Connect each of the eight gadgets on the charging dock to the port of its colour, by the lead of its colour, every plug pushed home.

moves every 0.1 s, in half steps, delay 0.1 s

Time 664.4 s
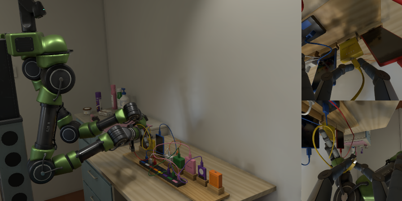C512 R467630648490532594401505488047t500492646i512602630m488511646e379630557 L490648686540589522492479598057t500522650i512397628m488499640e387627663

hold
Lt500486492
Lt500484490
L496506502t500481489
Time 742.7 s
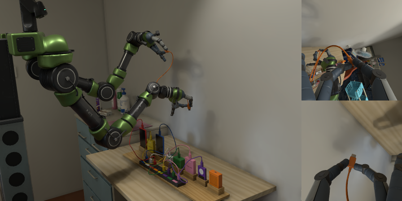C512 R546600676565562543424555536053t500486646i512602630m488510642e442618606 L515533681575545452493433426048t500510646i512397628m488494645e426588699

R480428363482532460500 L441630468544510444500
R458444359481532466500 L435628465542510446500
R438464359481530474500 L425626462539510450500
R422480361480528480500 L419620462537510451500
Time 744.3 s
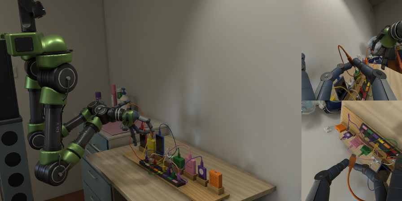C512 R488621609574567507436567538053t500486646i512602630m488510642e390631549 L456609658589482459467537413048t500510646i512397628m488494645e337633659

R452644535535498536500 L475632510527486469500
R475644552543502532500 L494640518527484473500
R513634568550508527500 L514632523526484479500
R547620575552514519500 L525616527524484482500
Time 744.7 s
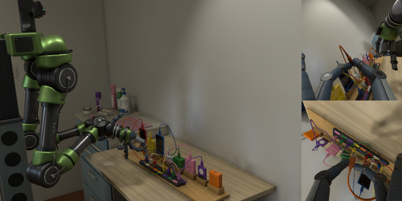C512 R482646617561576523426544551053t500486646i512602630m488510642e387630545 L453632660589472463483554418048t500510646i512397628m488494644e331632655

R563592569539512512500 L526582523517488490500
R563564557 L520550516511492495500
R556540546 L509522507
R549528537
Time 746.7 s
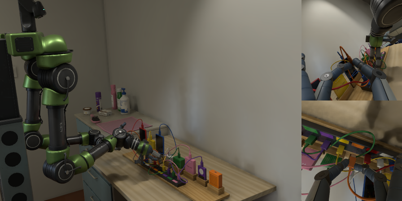C512 R499663633559574533427531561053t500486646i512602630m488510642e397634561 L458643664589471466490561422048t500510646i512397628m488494644e335633657

R500518504
R498514502500500498500 L498498500
R498512500500498498500
R500510498500492500500
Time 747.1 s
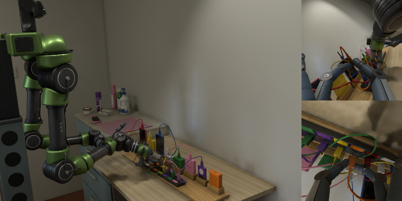C512 R500666634561572533428534560053t500486646i512602630m488510642e397634560 L458643664589470466490562422048t500510646i512397628m488494644e335633657

R500508498500488500500
R498510500500502500500t500499500
R498510500502520500500
R498512500500516500500t500500499
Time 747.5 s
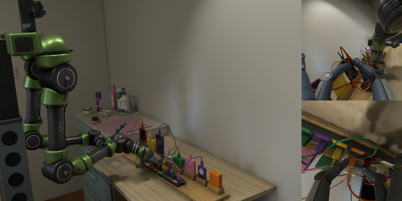C512 R499667634560572534426534558055t500482647i512602630m488507641e397634560 L457643664589470466491562422048t500510646i512397628m488494644e335633657

R500512498500502500500t500509496
R500510496498494500500t500518494
Rt500526491
hold
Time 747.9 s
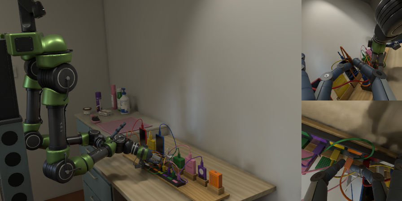C512 R499668634562571533428534560058t500477647i512602630m488503639e397634560 L457643664589470466491561422048t500510646i512397628m488494644e335633657

hold
R500510496500500502500t500507498
Rt500511497
Rt500516495
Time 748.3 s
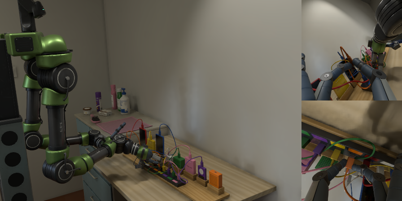C512 R499668634562571533428534560057t500480647i512602630m488505640e397634560 L457643664589470466491561422048t500510646i512397628m488494644e335633657

R501508494t500522493
R501506494t500527490
R498504496498502502500t500529488
R496504498498506502500
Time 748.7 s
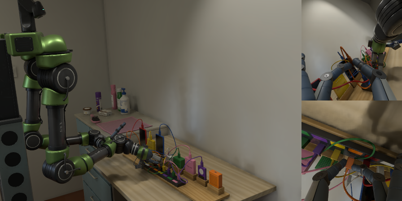C512 R499668634562571534428534560055t500482647i512602630m488507641e397634560 L457643664589470466491562422048t500510646i512397628m488494644e335633657

R496504500498508502500
R496504502
R498506502500496500500
R498508500
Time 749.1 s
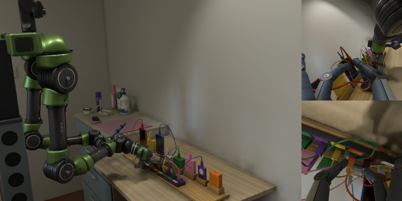C512 R499668634563572531430535562054t500484647i512602630m488508641e397634561 L458643664589470466490562422048t500510646i512397628m488494644e335633657

R498510498500500502500
R496512498500506502500
R498512500500502502500
R498512500500496502500
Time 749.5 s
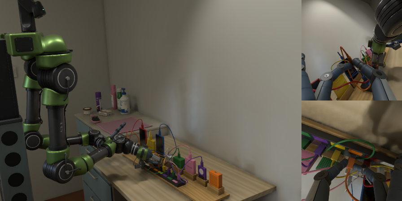C512 R499668634563571531430535562054t500484647i512602630m488508641e397634561 L457643664589470466491562422048t500510646i512397628m488494644e335633657

R498512500500496502500
hold
hold
hold
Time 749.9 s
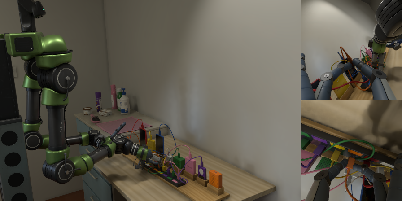C512 R499668634562571533429534561054t500484647i512602630m488508641e397634560 L457643664589470466491562422048t500510646i512397628m488494644e335633657

hold
R498504498
R500496496
R500492496
R500488498
R498484498500502500500
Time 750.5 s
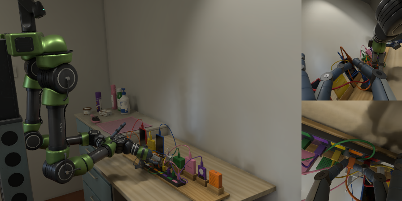C512 R499668633562572532428534561053t500485646i512602630m488509642e397634560 L458643664589470466490561422048t500510646i512397628m488494644e335633657

R498480500
R494480497
R489488493
R485496490
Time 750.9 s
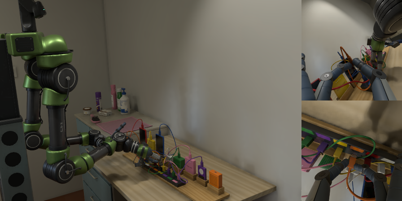C512 R499665633562572532429534561053t500486646i512602630m488510642e396634560 L458643664589470466490562422048t500510646i512397628m488494644e335633657

R483498488
R483500488
R487500491
hold
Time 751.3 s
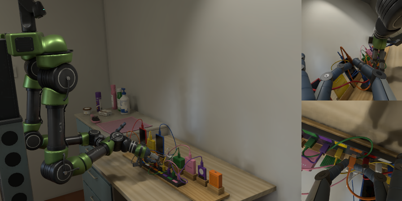C512 R497665632562572532429534561053t500486646i512602630m488510642e395633558 L458643664589470466490562422048t500510646i512397628m488494644e335633657

hold
hold
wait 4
R500502498502492496500
R500508498505484492500
